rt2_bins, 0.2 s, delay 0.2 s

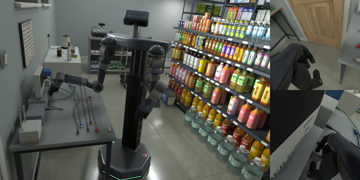R 352 -583 34, 24 -21 -95, -64 -77 0, 15, tips 17 26 107, 17 68 108, 7 44 67, -10 41 59, -22 40 53. L 438 268 154, 0 -34 -94, -100 0 0, 9, tips 18 -29 106, 18 -64 108, 7 -43 74, -10 -41 66, -21 -39 59. Base. Camera 1408 674 752, -85 -38 -37, -45 89 10

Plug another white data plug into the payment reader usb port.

0 127 130 133 128 128 128 220 128 128 128 128 128 128 128 127 129 128 128 131 128 128 129 128 128 128 128 128 128 229 128 128 128 128 128 128 128 128 128 128 128 128 128 128 128 128 128 128
